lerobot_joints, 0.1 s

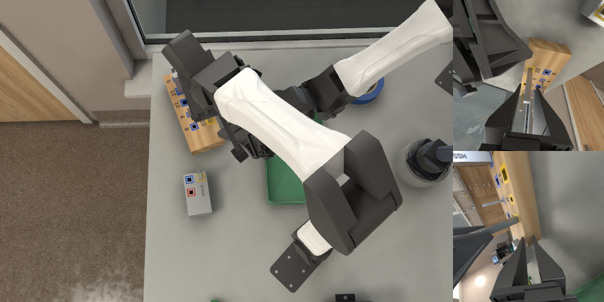R joints 65 44 87 -6 91 -89, 363 250 35, 35 74 -58, -25 -52 -82, 17. L joints 6 3 108 44 82 -18, 403 253 92, 38 -18 -91, 43 90 0, 28. Camera 161 441 812, 21 -20 -96, -72 -69 -1
{"right_j1.pos": 65.4, "right_j2.pos": 44.3, "right_j3.pos": 87.3, "right_j4.pos": -6.5, "right_j5.pos": 90.8, "right_j6.pos": -89.5, "right_grip.pos": 22, "left_j1.pos": 6.1, "left_j2.pos": 3.4, "left_j3.pos": 108.5, "left_j4.pos": 44.4, "left_j5.pos": 82.0, "left_j6.pos": -17.6, "left_grip.pos": 37}

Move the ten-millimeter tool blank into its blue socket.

{"right_j1.pos": 65.4, "right_j2.pos": 44.3, "right_j3.pos": 87.3, "right_j4.pos": -6.5, "right_j5.pos": 90.8, "right_j6.pos": -89.5, "right_grip.pos": 21, "left_j1.pos": 6.3, "left_j2.pos": 4.2, "left_j3.pos": 108.5, "left_j4.pos": 43.7, "left_j5.pos": 82.0, "left_j6.pos": -17.5, "left_grip.pos": 37}
